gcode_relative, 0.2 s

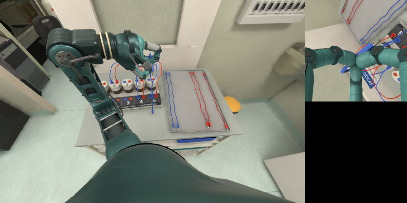R 443 -59 1323, 37 -63 -68, 11 76 -64, 3, tips 0 -9 136, 8 5 131, -9 5 137. Base. Head -8 54. Camera 102 -10 1570, 58 -8 -81, -14 -99 0

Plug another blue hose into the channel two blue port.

G91 G1 X-14.8 Y46.1 Z0.8 A-1.7 B-2.6 C1.6 S0.0
